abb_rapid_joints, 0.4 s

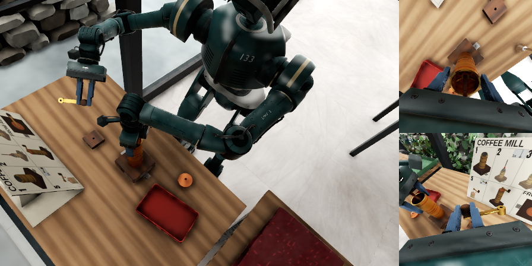R joints 18 56 -3 118 -106 63 -8, 506 -274 1002, 68 48 -56, 59 -81 1, 20. L joints 85 -3 -80 66 -99 97 6, 487 -76 940, 0 0 -100, -89 -46 0, 70. Torso joints 362. Base. Camera 769 242 1754, -49 -19 -85, -60 78 17
T_ROB_R: MoveAbsJ [18.3,56.1,-3.1,118.1,-106.4,63.4,-7.6], vmax, fine, tool0;
T_ROB_R: g_MoveTo 20.3;
T_ROB_L: MoveAbsJ [85.0,-3.0,-80.1,66.4,-99.0,97.3,5.7], vmax, fine, tool0;
T_ROB_L: g_MoveTo 69.6;
Set_torso [361.8];
Set_base [0.0,0.0,0.0];

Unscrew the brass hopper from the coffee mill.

T_ROB_R: g_MoveTo 0.0;
T_ROB_L: MoveAbsJ [86.3,-2.6,-82.1,66.6,-96.9,95.8,-42.4], vmax, fine, tool0;
